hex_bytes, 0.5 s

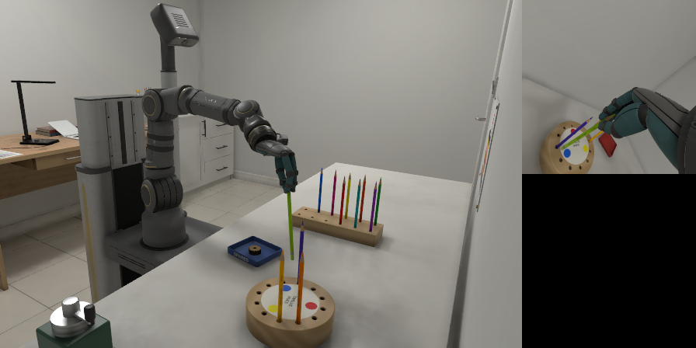R 62 241 734, 19 90 -38, 38 -43 -82, 0, tips 12 33 104, 20 45 105, 6 47 105. Base. Camera 1252, 1 28 96, 100 -3 0

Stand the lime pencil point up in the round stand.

469ACF9EFA187599CCFFF800800800800800800800800800800800800
